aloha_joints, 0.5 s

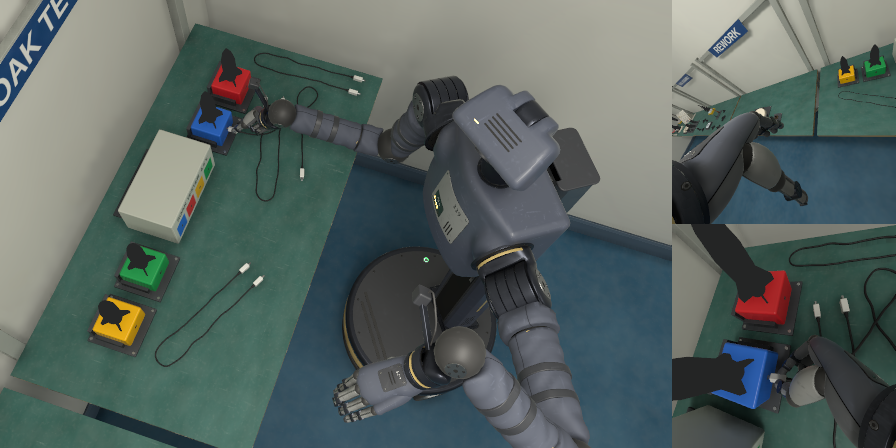R joints 2 14 26 98 -3 -74 125, 492 -530 46, 80 -3 -59, -44 -70 -56, 0, tips 14 38 123, 16 58 125, 7 45 62, -10 43 56, -22 42 51. L joints 144 74 -96 117 99 -98 44, 400 326 533, 0 0 -100, -100 0 0, 96, tips 15 12 123, 21 -106 124, 4 -106 125, -13 -107 122, -28 -104 102. Torso joints 762. Base. Camera 566 474 1635, -16 -37 -91, -96 27 5
[2.517, 1.294, -1.668, 2.047, 1.732, -1.704, 0.760, 1.00, 0.015, 0.012, 0.123, 0.021, -0.106, 0.124, 0.004, -0.106, 0.125, -0.013, -0.107, 0.122, -0.028, -0.104, 0.102, 0.042, 0.247, 0.457, 1.703, -0.055, -1.284, 2.174, 0.00, 0.014, 0.038, 0.123, 0.016, 0.058, 0.125, 0.007, 0.045, 0.062, -0.010, 0.043, 0.056, -0.022, 0.042, 0.051, 0.762, 0.000, 0.000, 0.000]

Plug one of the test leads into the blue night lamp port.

[2.512, 1.287, -1.672, 2.043, 1.729, -1.698, 0.762, 1.00, 0.015, 0.012, 0.123, 0.021, -0.106, 0.124, 0.004, -0.106, 0.125, -0.013, -0.107, 0.122, -0.028, -0.104, 0.102, 0.094, 0.267, 0.270, 1.629, -0.402, -1.336, 2.236, 0.00, 0.019, 0.065, 0.110, 0.022, 0.028, 0.109, 0.006, 0.045, 0.063, -0.010, 0.044, 0.055, -0.021, 0.042, 0.051, 0.763, 0.000, 0.000, 0.001]
